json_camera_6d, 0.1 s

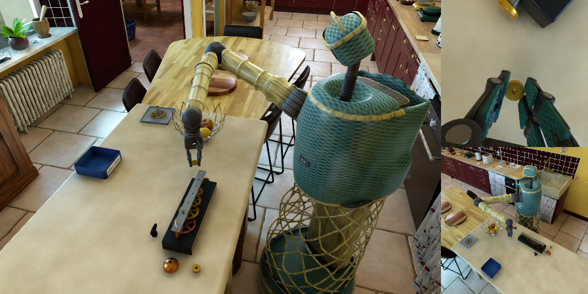R -121 62 1516, 0 80 60, -99 9 -12, 25. Base. Camera 1037, 0 -79 -61
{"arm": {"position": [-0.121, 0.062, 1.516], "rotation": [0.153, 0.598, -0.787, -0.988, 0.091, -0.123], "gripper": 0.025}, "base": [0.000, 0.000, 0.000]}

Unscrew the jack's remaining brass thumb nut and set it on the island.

{"arm": {"position": [-0.122, 0.083, 1.535], "rotation": [0.106, 0.601, -0.792, -0.994, 0.063, -0.086], "gripper": 0.015}, "base": [0.000, 0.000, 0.000]}
